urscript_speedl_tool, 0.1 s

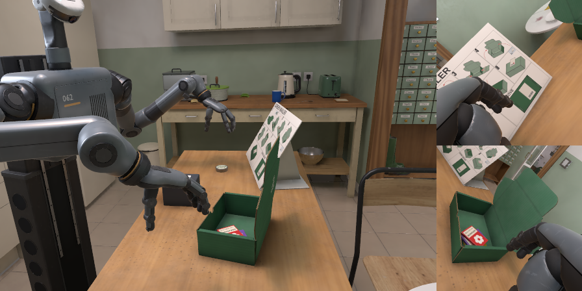R -102 333 589, 11 99 7, 85 -13 51, 94, tips 17 -9 123, 29 101 125, 6 102 125, -18 102 121. L -9 328 1290, 5 100 -3, -92 6 38, 92, tips 17 8 123, 28 -98 126, 6 -102 125, -18 -102 121. Base. Camera 522, -1 30 95, 100 3 0

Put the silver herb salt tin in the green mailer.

speedl(in_tool([0.000, 0.000, 0.000, 0.00, 0.00, 0.00]), a=5) # right
rq_move(5) # right
set_thumb([0.000, 0.000, 0.000]) # right
set_index([0.000, 0.000, 0.000]) # right
set_middle([0.000, 0.000, 0.000]) # right
set_ring([0.000, 0.000, 0.000]) # right
speedl(in_tool([-0.019, 0.045, 0.007, -0.16, -0.07, 0.03]), a=5) # left
rq_move(9) # left
set_thumb([0.000, 0.000, 0.000]) # left
set_index([0.000, 0.000, 0.000]) # left
set_middle([0.000, 0.000, 0.000]) # left
set_ring([0.000, 0.000, 0.000]) # left
set_base([0.000, 0.000, 0.00])
